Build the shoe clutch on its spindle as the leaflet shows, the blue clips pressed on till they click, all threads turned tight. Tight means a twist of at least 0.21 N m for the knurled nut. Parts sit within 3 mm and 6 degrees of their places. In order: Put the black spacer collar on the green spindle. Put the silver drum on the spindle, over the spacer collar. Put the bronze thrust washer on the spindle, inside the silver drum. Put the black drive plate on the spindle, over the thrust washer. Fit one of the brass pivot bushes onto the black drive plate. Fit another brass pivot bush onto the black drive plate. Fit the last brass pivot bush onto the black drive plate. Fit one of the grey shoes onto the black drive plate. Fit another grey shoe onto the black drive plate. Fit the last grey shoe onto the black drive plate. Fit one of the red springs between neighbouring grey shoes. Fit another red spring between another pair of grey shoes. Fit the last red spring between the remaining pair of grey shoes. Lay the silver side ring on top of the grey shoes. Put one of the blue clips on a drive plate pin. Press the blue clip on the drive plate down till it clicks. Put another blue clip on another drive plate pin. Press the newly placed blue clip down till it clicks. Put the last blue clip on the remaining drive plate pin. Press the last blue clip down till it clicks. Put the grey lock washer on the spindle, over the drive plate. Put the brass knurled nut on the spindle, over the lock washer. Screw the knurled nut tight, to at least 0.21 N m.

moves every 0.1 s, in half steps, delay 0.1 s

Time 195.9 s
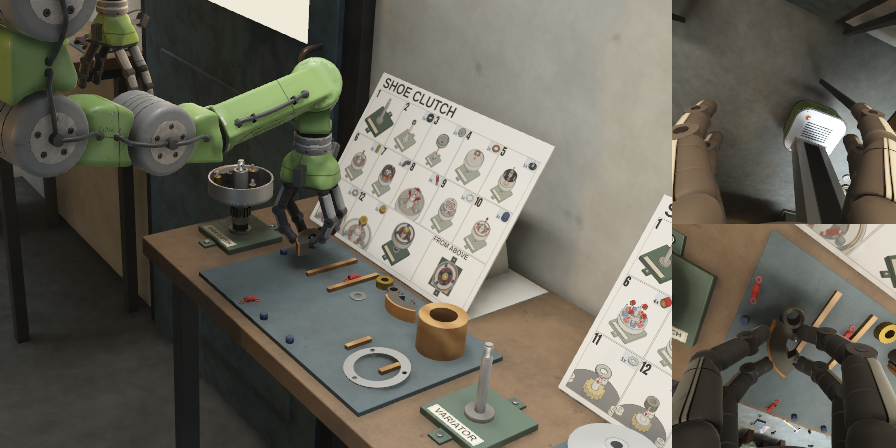C525 R497667606500600500591500458024t519480646i518520646m482518646r482481646e442609551 L399646706500600500581500442126t518574647i518426647m482426647r482574647e372606637

R487432515500542500500
R487458515500564500500
R485472517500576500500
R483474518500578500500
R480476519500580500500
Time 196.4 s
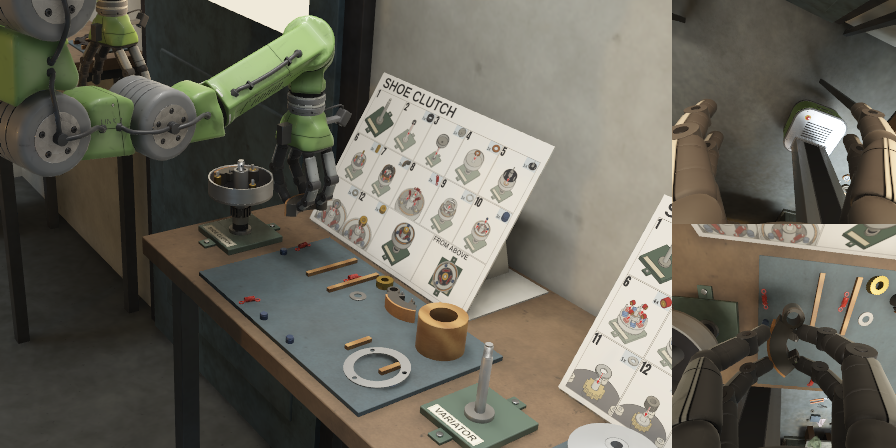C525 R493656611500600500556500417024t519480646i518520646m482518646r482481646e442606554 L399646706500600500581500442126t518574647i518426647m482426647r482574647e372606637

R479478521500580500500
R479480523500578500500
R479480523500578500500t499516494m500478491
R479484523502578501500
R479486523502578501500
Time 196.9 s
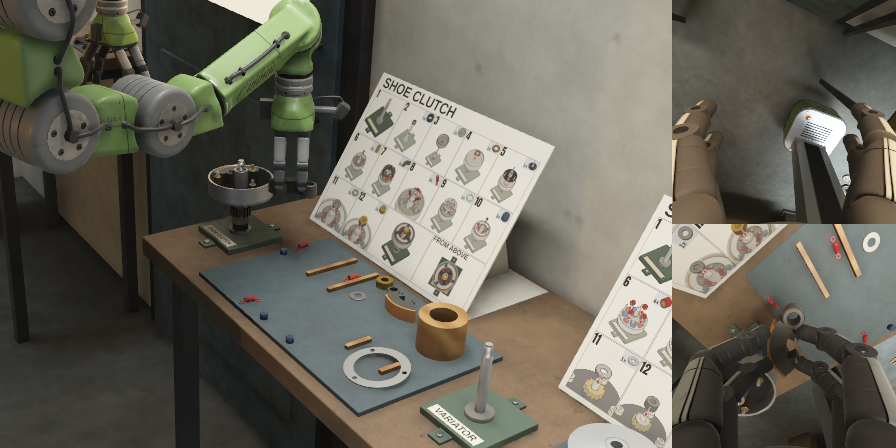C525 R488651617501600500494500400024t519480646i518520646m482518646r482481646e442607557 L399646706500600500581500442126t518574647i518426647m482426647r482574647e372606637

R479486523500578500500
R479488523500578500500
R478490525500580500500
R476494525500578500500
R476496525500578500500
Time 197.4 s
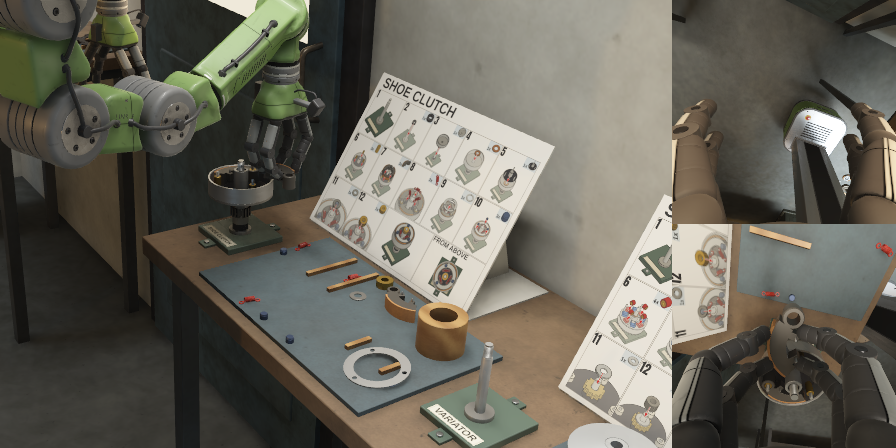C525 R483649624500600500430500429024t518480646i518520646m482518646r482481646e441608562 L399646706500600500581500442126t518574647i518426647m482426647r482574647e372606637

R476496525502578501500e495502517
R476496525502580501500e496494515
R477496523500576500500
R480498519500564500500
R486498515500548500500
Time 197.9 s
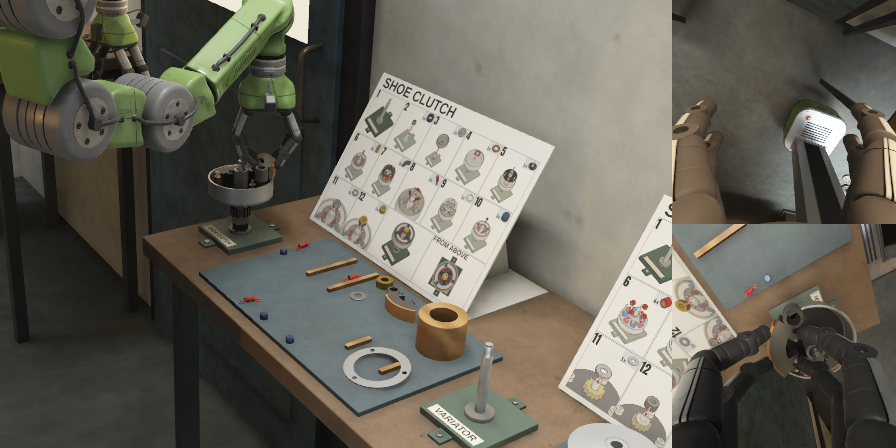C525 R476649631500600499400500495024t518480646i518520646m482518646r482481646e440609567 L399646706500600500581500442126t518574647i518426647m482426647r482574647e372605637

R492498506502526501500
hold
hold
R499496496500500500500
hold
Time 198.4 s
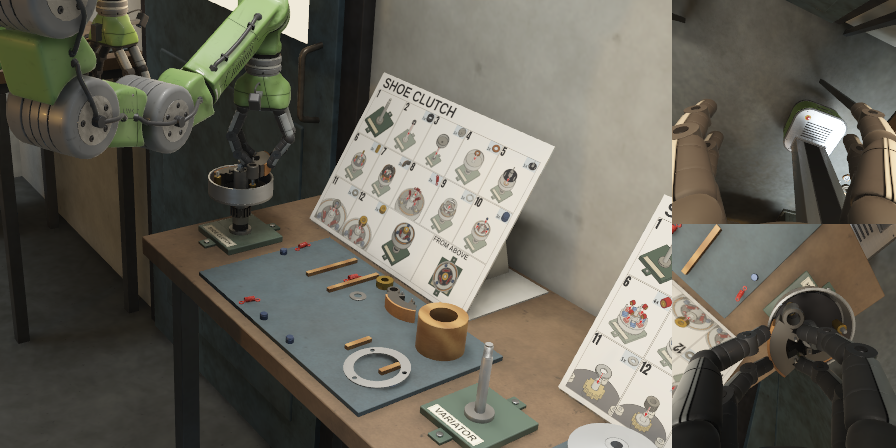C525 R475649633500600500400500507024t518480646i518520646m482518646r482481646e440610568 L399646706500600500581500442126t518574647i518426647m482426647r482574647e372605637

hold
R501500498
R501504498498498499500
R499510498
R499518498
R501522498501502498500
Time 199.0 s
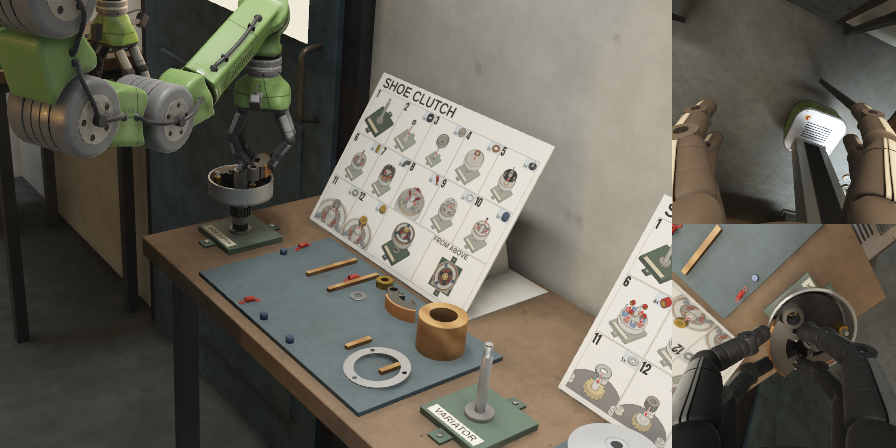C525 R475651633500600499400500506024t518480646i518520646m482518646r482481646e440611568 L399646706500600500581500442126t518574647i518426647m482426647r482574647e372605637

R501520496501506498500
hold
R499502496502502501500
hold
hold
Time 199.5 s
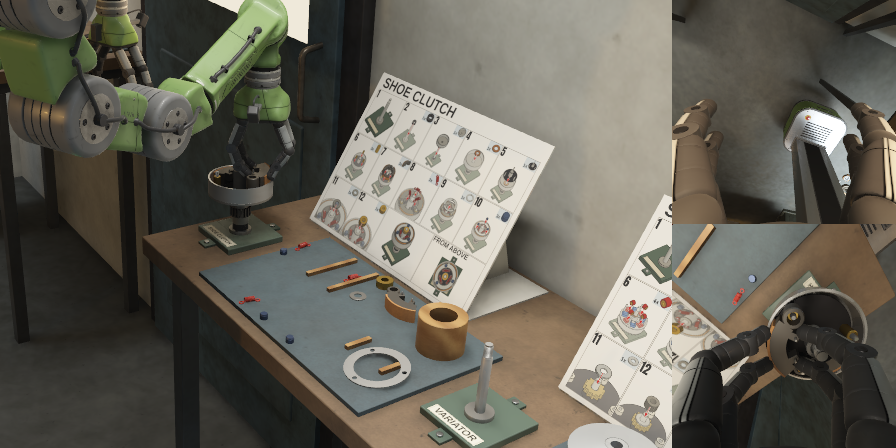C525 R476655633501600499400501509024t518480646i518520646m482518646r482481646e439613568 L399646706500600500581500442126t518574647i518426647m482426647r482574647e372605637

Rt500512495i500482493m500484494r500518493
Rt500504498i500494498m500494498r500506498
Rt500499500i500501500m500501500r500499500
Rt500499500i500501500m500501500r500499500
Rt500499500i500501500m500501500r500499500
Rt500498500i500502500m500502500r500498500
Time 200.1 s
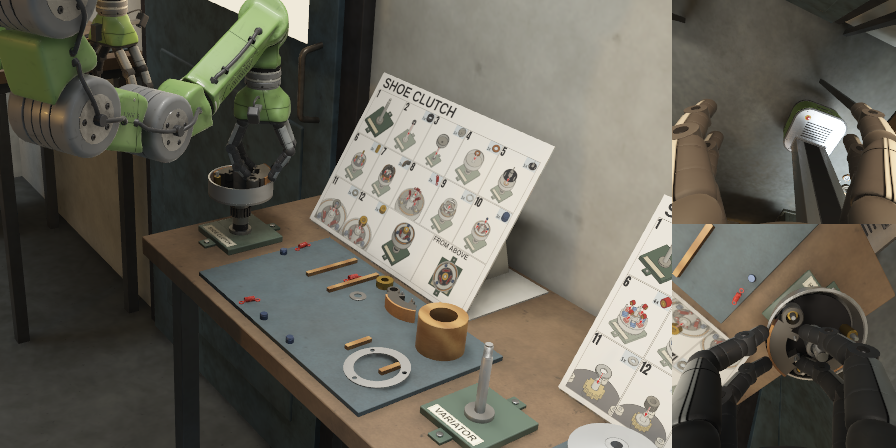C525 R476655633501600500400501509028t519479646i518522646m482520646r482480646e439613568 L399646706500600500581500442126t518574647i518426647m482426647r482574647e372605637

Rm500504500r500497500
Rr500497500
Rt500499500
R499490498
R499480498
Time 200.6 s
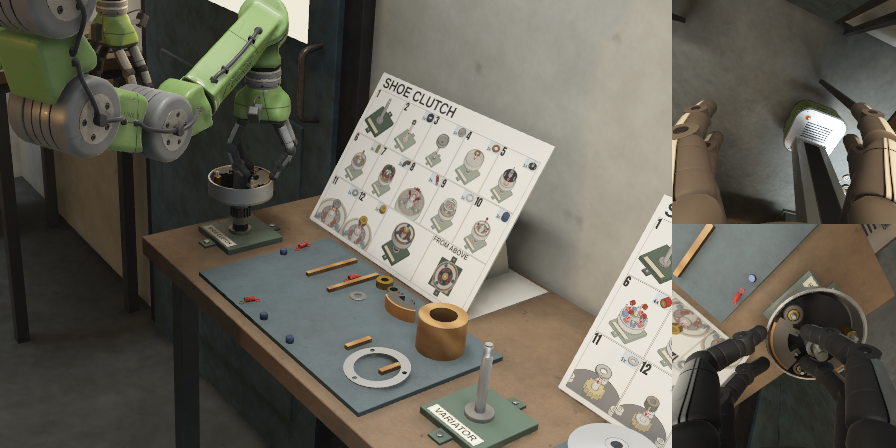C525 R476655633501600499400501509032t519476646i518524646m482524646r482476646e439613568 L399646706500600500581500442126t518574647i518426647m482426647r482574647e372605637

R499476498
R499480496
hold
Rm500501500
R501498498
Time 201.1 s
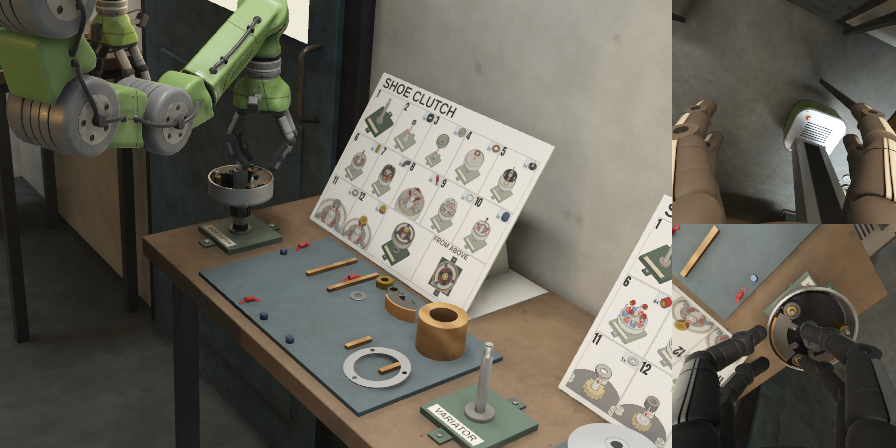C525 R476651633501600500400501509032t519476646i518524646m482524646r482476646e440611568 L399646706500600500581500442126t518574647i518426647m482426647r482574647e372605637

hold
R502498494500504500500t500496500i500504500m500503500r500496500
R514498479500518500500t500495500i500505500m500504500r500495500
R531496463500536500500e513496483
R549498445500556500500
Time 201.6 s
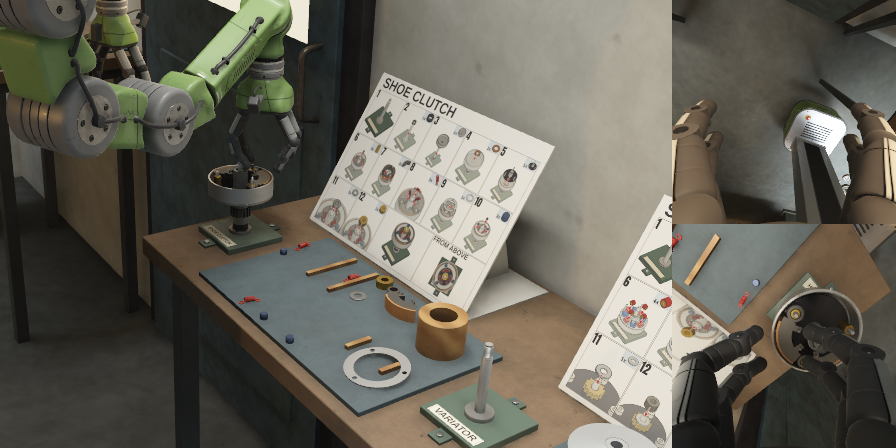C525 R479650629501600499402501522041t519472646i518528646m482528646r482472647e441611566 L399646706500600500581500442126t518574647i518426647m482426647r482574647e372605637

R561502432500568500500m500501500
R564508427500574500500
R564512427500576500500
R563522430500576500500
R561528430500576500500
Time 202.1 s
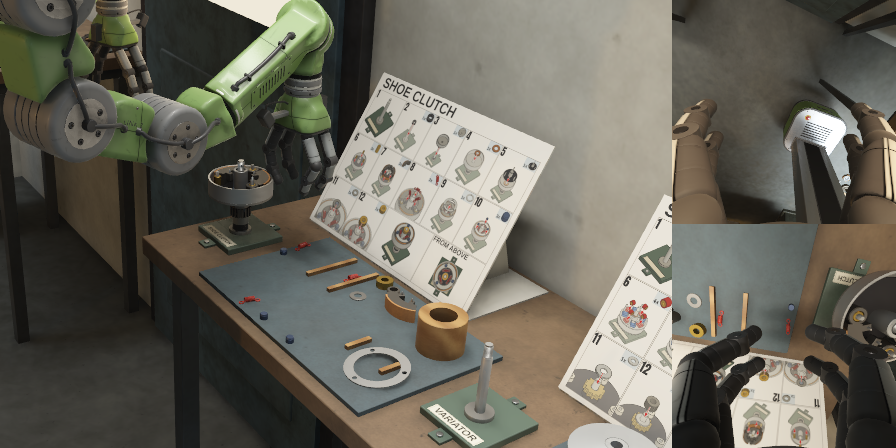C525 R494652614500600500432500573042t519471646i518529646m482529646r482471647e445614559 L399646706500600500581500442126t518574647i518426647m482426647r482574647e372605637

R561530430500576500500
R561532430498576499500
R561534432498576499500
R561532432501576498500
R561532430501576498500
